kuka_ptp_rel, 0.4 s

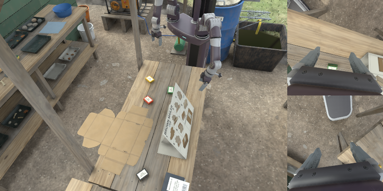R joints -16 16 16 128 0 20 16, 333 -108 139, 0 0 -100, 0 100 0, 94. L joints 53 48 13 79 25 46 -119, 395 517 92, 20 -23 -95, 74 67 0, 94. Torso joints 775. Base. Camera 1339 1176 1288, -34 -55 -76, -80 60 -8

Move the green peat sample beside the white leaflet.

R: PTP_REL {A1 -0.20, A2 -0.06, A3 -0.01, A4 0.06, A5 -0.14, A6 0.00, A7 0.33}
L: PTP_REL {A1 0.12, A2 0.10, A3 -0.03, A4 -0.11, A5 0.01, A6 0.10, A7 -0.10}
SET_base({forward 86.6, left -76.8, turn_left 0.27})
